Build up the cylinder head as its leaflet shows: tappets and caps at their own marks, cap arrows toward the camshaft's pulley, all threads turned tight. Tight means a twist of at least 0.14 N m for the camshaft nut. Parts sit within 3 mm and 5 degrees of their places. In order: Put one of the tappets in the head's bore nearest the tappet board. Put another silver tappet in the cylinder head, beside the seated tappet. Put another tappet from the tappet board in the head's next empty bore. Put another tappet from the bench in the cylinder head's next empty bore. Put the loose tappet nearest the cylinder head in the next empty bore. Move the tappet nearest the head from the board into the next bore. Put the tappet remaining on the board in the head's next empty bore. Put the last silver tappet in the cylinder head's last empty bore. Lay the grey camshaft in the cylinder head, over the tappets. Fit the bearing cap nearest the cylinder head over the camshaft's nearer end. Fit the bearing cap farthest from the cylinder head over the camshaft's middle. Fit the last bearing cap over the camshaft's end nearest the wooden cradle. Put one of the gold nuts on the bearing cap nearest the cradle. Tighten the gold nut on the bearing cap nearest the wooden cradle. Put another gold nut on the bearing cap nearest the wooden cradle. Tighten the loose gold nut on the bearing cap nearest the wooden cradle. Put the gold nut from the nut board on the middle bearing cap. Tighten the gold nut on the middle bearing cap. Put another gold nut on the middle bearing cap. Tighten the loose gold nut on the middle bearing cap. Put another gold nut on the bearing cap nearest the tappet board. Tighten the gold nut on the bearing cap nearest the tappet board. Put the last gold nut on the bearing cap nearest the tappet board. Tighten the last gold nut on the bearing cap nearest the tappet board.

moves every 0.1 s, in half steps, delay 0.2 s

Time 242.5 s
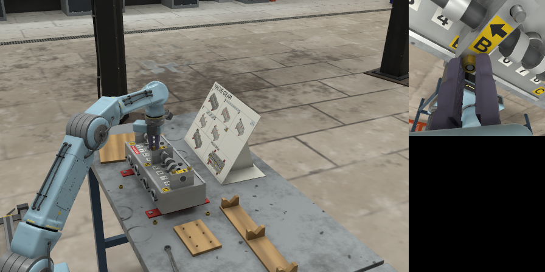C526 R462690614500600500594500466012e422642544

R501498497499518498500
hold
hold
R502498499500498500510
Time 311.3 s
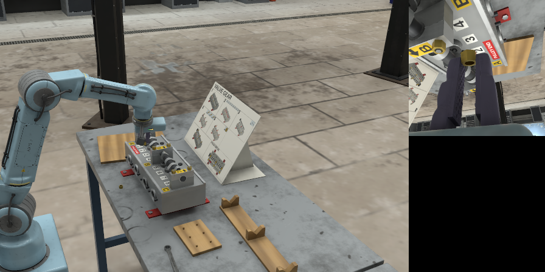C526 R450683613490595530405500469012e390615553

R472500611508450506500e565542549
R471500609510452505500
R476502598510458505500
R481508573508468504500
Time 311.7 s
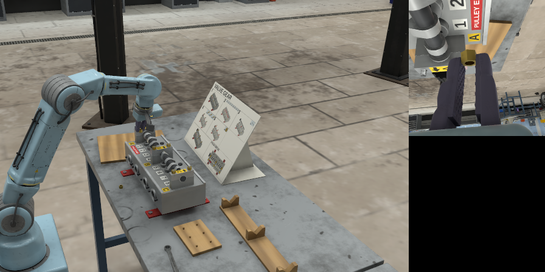C526 R443682638476593527424499435012e404623564

R489516545505480503500
R494510521
R498504507
R500500500500500500500
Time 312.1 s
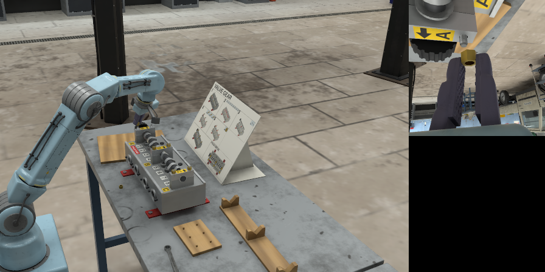C526 R439684655467591524442500418012e413631574

hold
hold
R499508503
R499516503
R499520503
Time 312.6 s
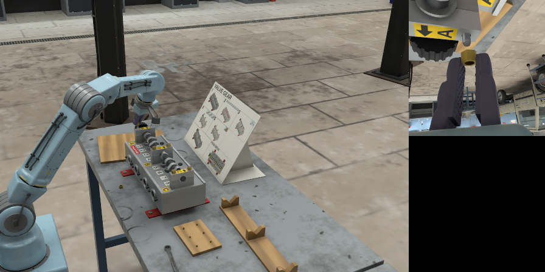C526 R439684656466591524443501418012e413632575

R500518500
R498512501
R498506501
hold
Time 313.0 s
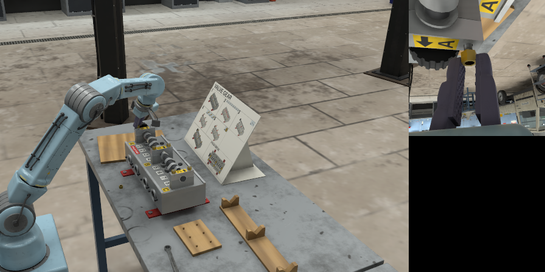C526 R439688656466591524443501418012e414632575

hold
R496504501500498500510
hold
hold
hold
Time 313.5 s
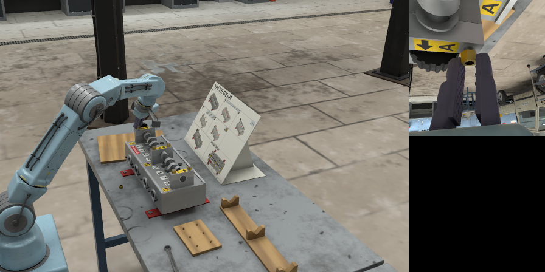C526 R439688656467591524443501418012e414632575

hold
hold
hold
hold
R499488498
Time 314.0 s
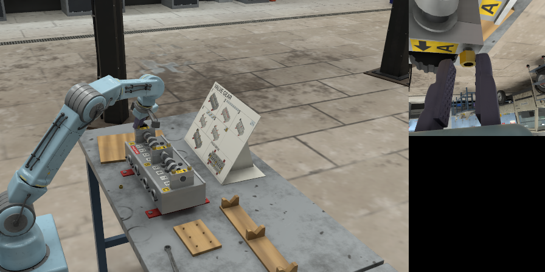C526 R438689656466591524443501418022e414632575

R499466496
R499460496496500495500
R501476497486500483500
R502494499478500469500
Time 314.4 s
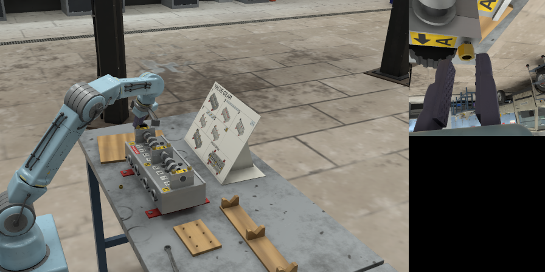C526 R438686656466591524443501418022e413632575

R504500499471500459500
R503506497471502461500
R504516499481500472500
R504526499488500483500
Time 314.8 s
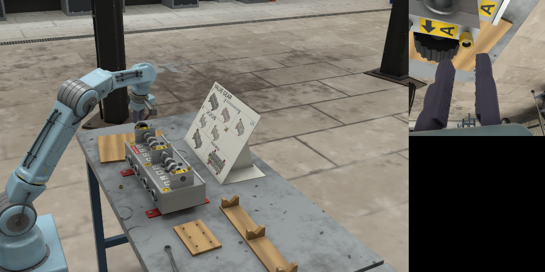C526 R439682655486599510443500418022e406629579

R503532501
R501528502
R500514500
hold
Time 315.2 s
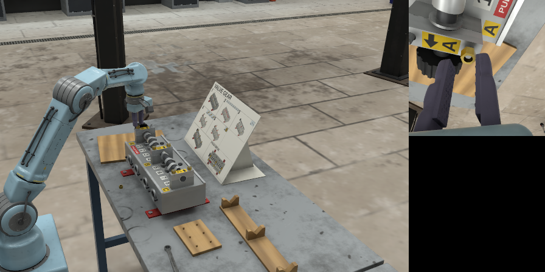C526 R439687655500600500442500418022e403629583

hold
hold
R500500500500500500478
hold
hold
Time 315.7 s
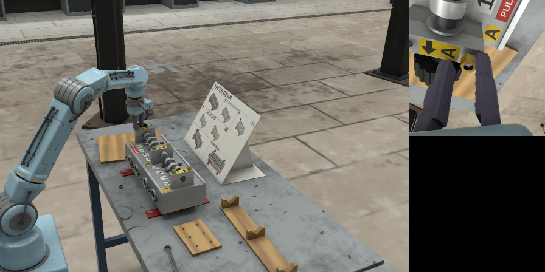C526 R439689655500600500443500418022e403629583

hold
hold
hold
R497500499498510501500
